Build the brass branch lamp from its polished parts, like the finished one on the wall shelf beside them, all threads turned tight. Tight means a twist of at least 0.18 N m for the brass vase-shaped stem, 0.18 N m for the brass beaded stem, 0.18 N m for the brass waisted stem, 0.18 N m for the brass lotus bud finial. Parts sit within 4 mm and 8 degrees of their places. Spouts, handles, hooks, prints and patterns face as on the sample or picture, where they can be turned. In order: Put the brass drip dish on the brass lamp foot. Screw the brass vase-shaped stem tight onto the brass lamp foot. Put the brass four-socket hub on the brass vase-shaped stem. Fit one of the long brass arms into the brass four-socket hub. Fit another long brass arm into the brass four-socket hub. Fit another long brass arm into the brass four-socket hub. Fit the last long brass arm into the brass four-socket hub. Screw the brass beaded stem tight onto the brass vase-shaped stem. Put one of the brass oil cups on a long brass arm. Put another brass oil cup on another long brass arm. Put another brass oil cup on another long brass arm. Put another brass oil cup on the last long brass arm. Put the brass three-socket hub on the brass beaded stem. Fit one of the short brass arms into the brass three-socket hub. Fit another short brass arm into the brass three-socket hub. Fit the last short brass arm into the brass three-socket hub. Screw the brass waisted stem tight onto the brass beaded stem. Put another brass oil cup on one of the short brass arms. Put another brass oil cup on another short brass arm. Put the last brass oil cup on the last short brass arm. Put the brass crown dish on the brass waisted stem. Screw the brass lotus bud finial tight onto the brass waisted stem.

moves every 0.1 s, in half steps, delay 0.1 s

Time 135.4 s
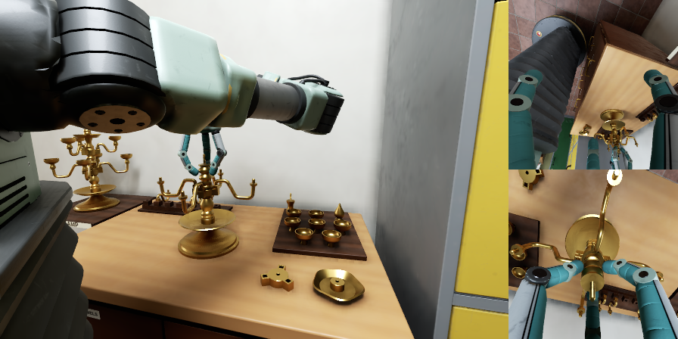C511 R473527396499600500408499540032t500475646i520512646m478512646e536493374 L360514360531595501449515584142t500582647i571459647m429459647e301486310

R500498497500344500500
R500498497500340500500t500499500
R497496497501340501500
R499496496501338501500
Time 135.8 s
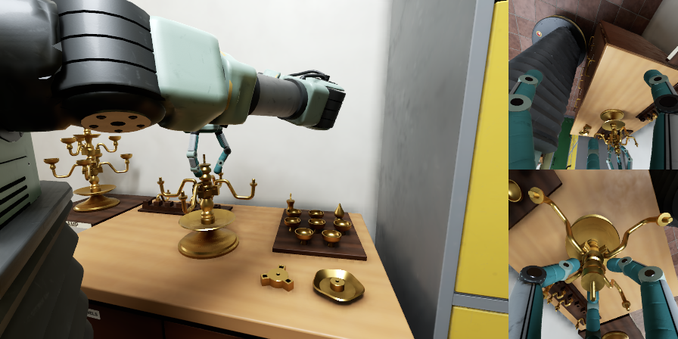C511 R473528396500600499406499466044t500470647i526515646m474515646e536491373 L360514360531595501449516584142t500582647i571459647m429459647e301486310

R499496496501338501500
R500498497500338500500
R499498496500338500500
R499498499500338500500
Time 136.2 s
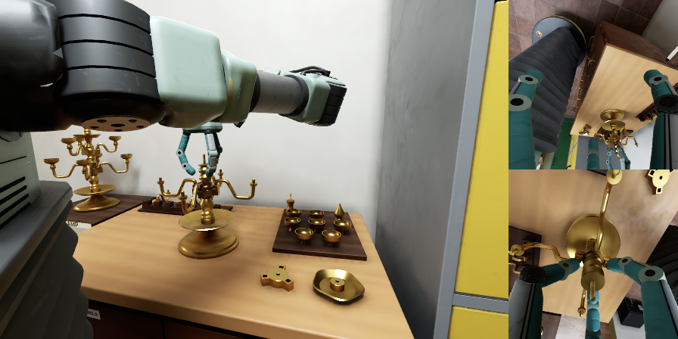C511 R473528396500600499462499408044t500470647i526515646m474515646e537489373 L360514360531595501449515584142t500582647i571459647m429459647e301486310

R497496497501338501500
R500496497500338500500
R499496496500338500500
R499496496500338500500
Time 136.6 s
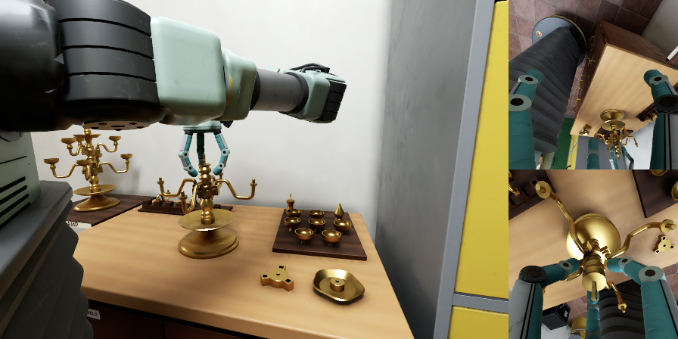C511 R473528396500600499543499410044t500470647i526515646m474515646e537488373 L360514360531595501449515584142t500582647i571459647m429459647e301486310

R499498496500338500500
R500498497501338501500
R500498497500338500500
R500496497499338501500
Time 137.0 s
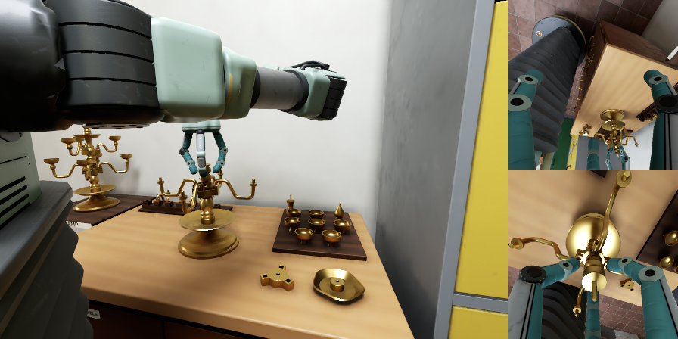C511 R473528396501600500596499470044t500470647i526515646m474515646e537487373 L360514360531595501449515584142t500582647i571459647m429459647e301486310

R500496497500338500500
R499496496499338501500t500502500i498499500m502499500
R499496496500338500500t500504499i495497499m505497499
R499498496500338500500t500502500i498499500m502499500
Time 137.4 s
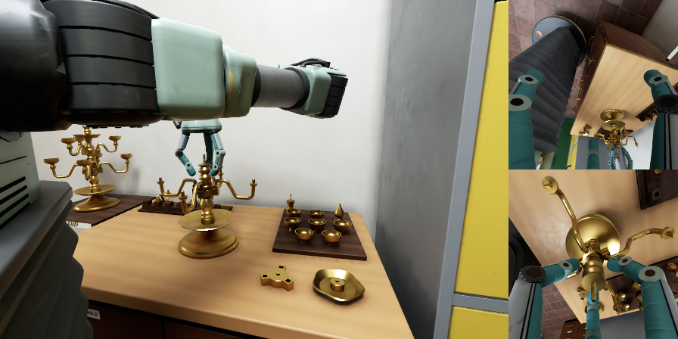C511 R473528396501600500586499551043t500471647i526515646m474515646e537486372 L360514360531595501449515584142t500582647i571459647m429459647e301486310

R500498497500342500500t500505498i494496498m506497498
R500498497500352500500t500503501i498498501m502499501
R500496497500378500500t500503501i497498501m503499501
R499496499500410500500t500502501i498499501m502499501
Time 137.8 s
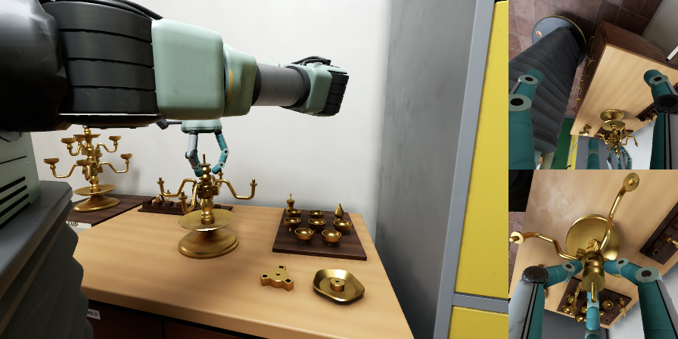C511 R473528396501600500522499597032t500476646i521512645m479512645e537485372 L360514360531595501449515584142t500582647i571459647m429459647e301486310

R499496496500444500500t500505500i496498500m504498500
R497496497500474500500t500503500i498499500m502499500
R499496496500504500500t500506497i492495496m508495496
R499498499500532500500t500514493i482488489m519490489
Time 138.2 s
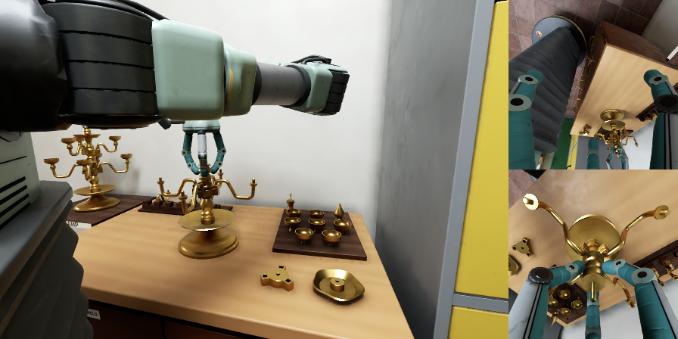C511 R473528396500600501483500599028t500478647i519512647m480511647e537485372 L360514360531595501449515584142t500582647i571459647m429459647e301486310

R500498497500568500500t500520489i475485483m527486483
R500496497500602500500m526486484
R499496496500630500500t500514493i480491489m519489489
R497496497500646500500i480491490m518488490
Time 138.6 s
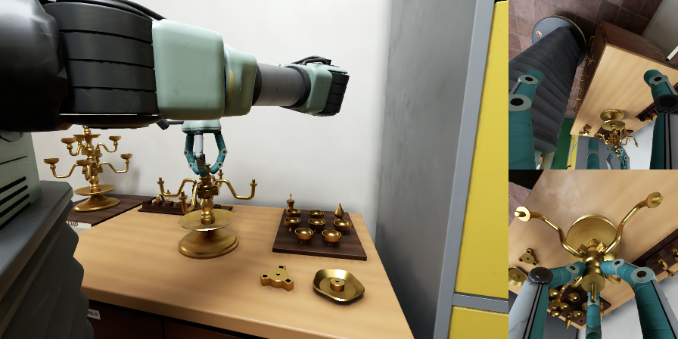C511 R473528396500600500508500600024t500480646i518509645m483511645e537485372 L360514360531595501449516584142t500582647i571459647m429459647e301486310

R497496497501656499500
R499496496501660499500e496502504
R499496496501662499500
R499496496500662500500t500516492i477489487m521486487
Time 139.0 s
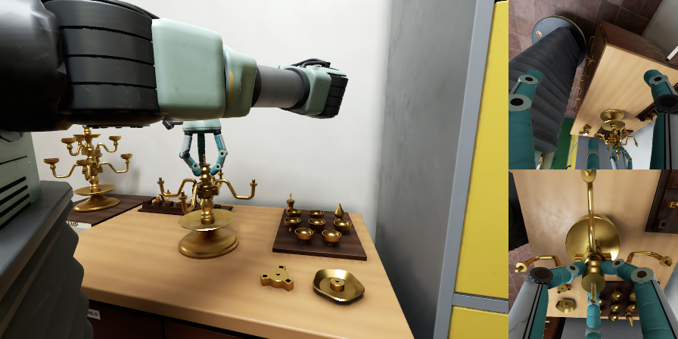C511 R473528396501600500575500566025t500480646i518509646m482511646e537486373 L360514360531595501449515584142t500582647i571459647m429459647e301486310

R499496496500662500500t500515493i478490488m519487488
R499496496500662500500t500516492i477490487m521486487
R499496496500662500500t500514493i479491489m518487489
R499496496501662499500t500516492i477490487m521486487
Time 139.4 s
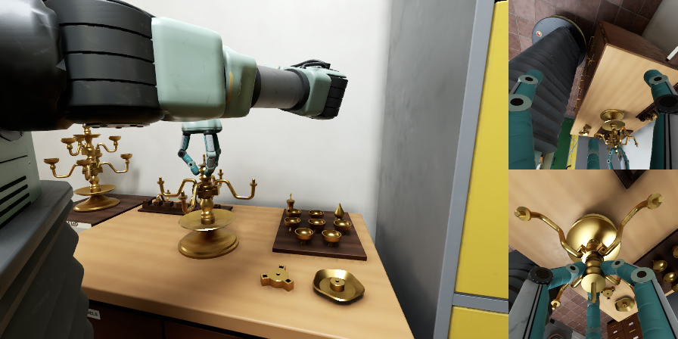C511 R473528396500600500599500489025t500480646i518510646m482511646e537487373 L360514360531595501449515584142t500582647i571459647m429459647e301486310

R499496496501662499500t500518491i474488485m523484485
R499496496501662499500t500520489i472487482m526483482
R499496496500662500500
R499496496500662500500
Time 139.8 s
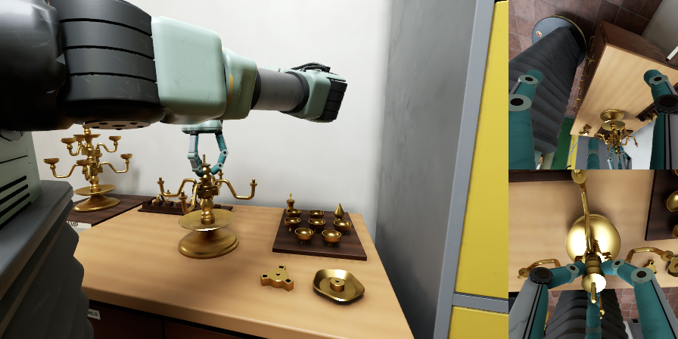C511 R473528396500600500559500419024t500480645i518509646m482511646e537488373 L360514360531595501449515584142t500582647i571459647m429459647e301486310

R499496496500664500500
R497496494500664500500
R497496494500664500500
R497494494500662500500
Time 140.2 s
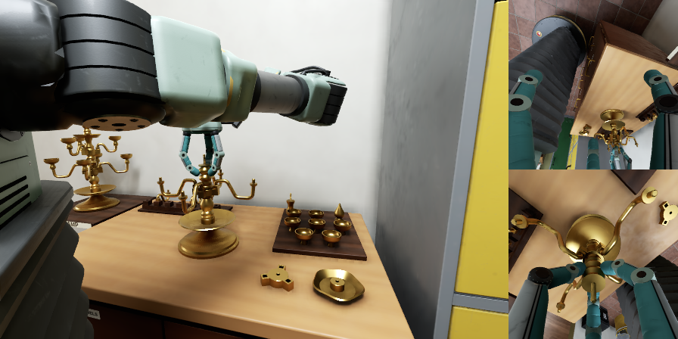C511 R474528396500600500480499402024t500480645i518509646m482511646e537490373 L360514360531595501449515584142t500582647i571459647m429459647e301486310

R496494496500662500500e493510507
R497496497500662500500
R497496497500662500500i472489482
R497496497500662500500
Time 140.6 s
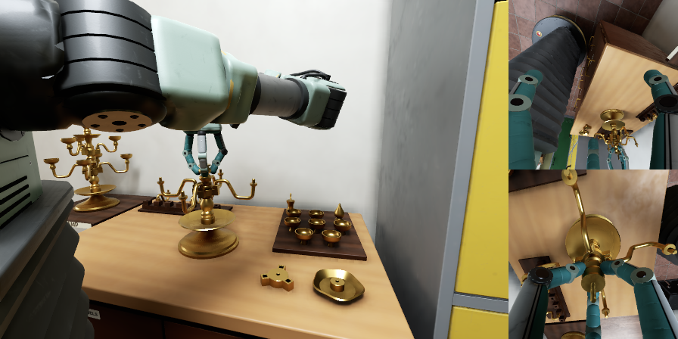C511 R473528396499600500414499449024t500480645i518509645m482510646e536491373 L360513360531595501449516584142t500582647i571459647m429459647e301486310

R497496497500656500500
R497496497500646500500
R497494497500622500500
R497494497500592500500
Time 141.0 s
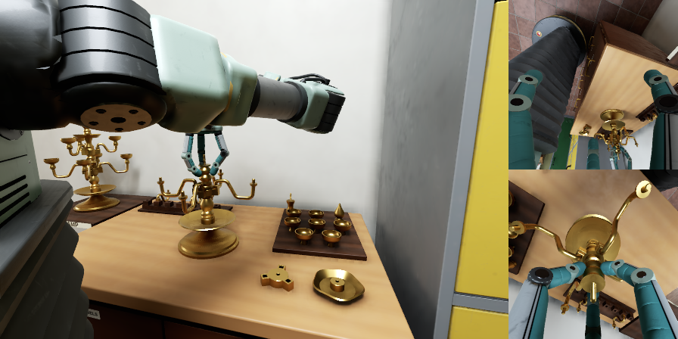C511 R473528396499600500404499527024t500480645i517510645m482510646e536493374 L360514360531595501449515584142t500582647i571459647m429459647e301486310

R497494497500558500500
hold
hold
hold
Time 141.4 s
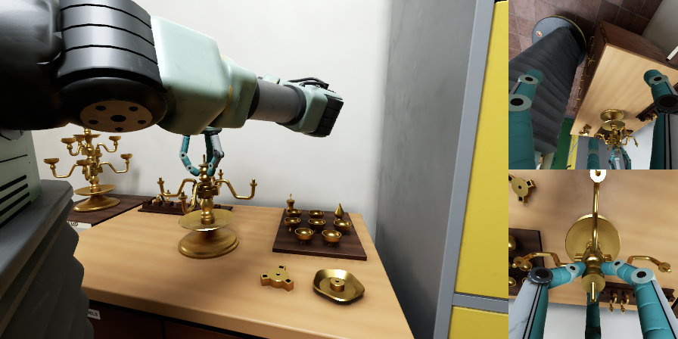C511 R473528396500600500422500562024t500480645i517510645m482510646e535495374 L360514360531595501449516584142t500582647i571459647m429459647e301486310

hold
hold
Rt500516493i479491489m521487488
R499494499500496500500t500505498i492497497m508495497
R499494499500482500500t500499500i501500500m499500500
